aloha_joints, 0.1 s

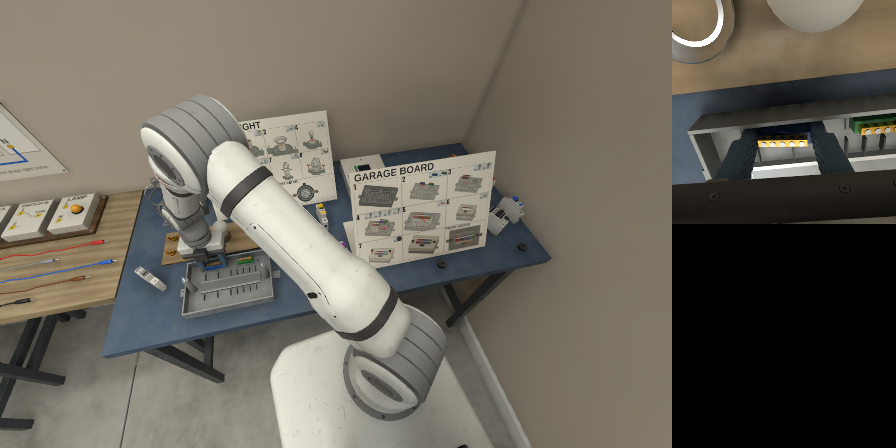R joints -36 49 98 5 36 40, 495 333 24, -7 1 -100, -15 -99 0, 47. Torso joints 534. Base. Head -19 53. Camera -6 126 757, 57 -20 -80, -33 -94 0
[-0.631, 0.857, 1.714, 0.093, 0.624, 0.701, 0.43, 0.534, 0.000, 0.000, 0.000, -0.335, 0.922]

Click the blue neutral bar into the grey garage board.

[-0.631, 0.849, 1.715, 0.093, 0.632, 0.702, 0.32, 0.535, 0.000, 0.000, 0.000, -0.335, 0.922]
